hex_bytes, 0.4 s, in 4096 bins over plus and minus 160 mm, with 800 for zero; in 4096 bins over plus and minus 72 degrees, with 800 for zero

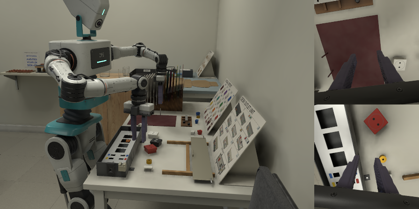R -77 475 1167, 0 100 0, 91 0 -40, 37. L 27 429 1674, 0 100 0, -10 0 -99, 50. Base. Camera 579, 0 26 97, 100 -1 0

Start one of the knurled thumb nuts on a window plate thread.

748A4692C80F80644CB688008008008008008009C5800800800
